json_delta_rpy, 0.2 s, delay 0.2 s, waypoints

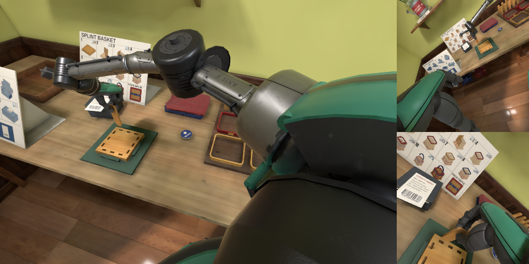R 664 -178 149, 1 0 -100, 50 -87 0, 3, tips 15 37 124, 24 55 125, 7 55 125, -10 43 56, -22 42 51. L 361 457 487, 0 1 -100, -66 75 1, 96, tips 15 12 123, 21 -106 124, 4 -106 125, -13 -107 122, -28 -104 102. Base. Head -44 45. Camera 85 -57 566, 47 -49 -73, -69 -72 4

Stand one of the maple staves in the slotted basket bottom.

{"right": {"position": {"x": -1.3, "y": 1.4, "z": -4.5}, "rotation": {"roll": 0.1, "pitch": 0.5, "yaw": 0.4}, "grip": 0.01, "thumb": {"thumb_x": 0.9, "thumb_y": 16.1, "thumb_z": -6.1}, "index": {"index_x": -2.0, "index_y": -8.4, "index_z": -3.1}, "middle": {"middle_x": -0.9, "middle_y": -8.8, "middle_z": -4.2}, "ring": {"ring_x": -0.1, "ring_y": 0.3, "ring_z": -0.2}, "little": {"little_x": 0.5, "little_y": -0.4, "little_z": 0.9}}, "left": {"position": {"x": -0.1, "y": 0.3, "z": -0.1}, "rotation": {"roll": -0.1, "pitch": -0.1, "yaw": 0.3}}}
